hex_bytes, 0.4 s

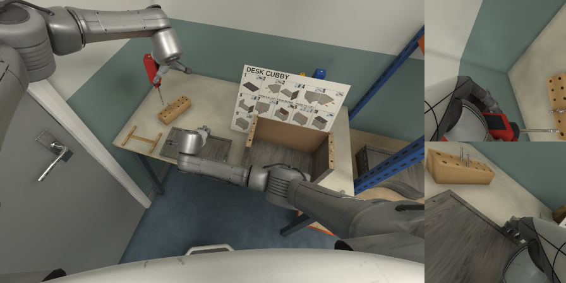R -66 767 477, -1 100 -3, 26 3 96, 104, tips 6 -37 116, 25 137 118, 6 136 118, -12 136 116. L -219 506 651, -52 86 0, -2 -1 -100, 35, tips 14 -23 134, 26 -75 136, 6 -75 135, -11 -75 131. Base. Head -5 56. Camera 1573, 0 83 56, 100 0 0

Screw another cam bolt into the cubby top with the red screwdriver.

8008008008008008000008008008008008008008008008008008008009D2B4E8DB7197D1660CDC7F37FF800800800800800800800800800800800800800800800
